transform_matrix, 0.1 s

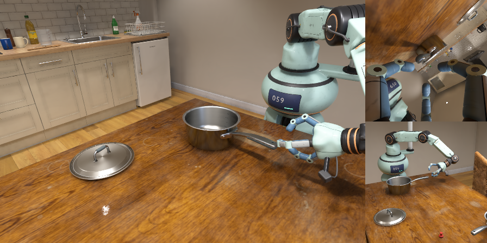R 477 186 126, -8 -92 -40, 28 -40 87, 52, tips 0 -34 135, 30 17 135, -30 17 135. Camera 1076 390 480, -62 -64 -45, -71 70 -3
matrix: 0.956 0.283 -0.077 0.477 0.044 -0.401 -0.915 0.186 -0.290 0.872 -0.396 0.126; gripper: 0.052; thumb: 0.000 -0.034 0.135; index: 0.030 0.017 0.135; middle: -0.030 0.017 0.135

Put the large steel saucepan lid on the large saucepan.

matrix: 0.931 0.365 -0.022 0.493 0.127 -0.379 -0.916 0.163 -0.343 0.850 -0.399 0.159
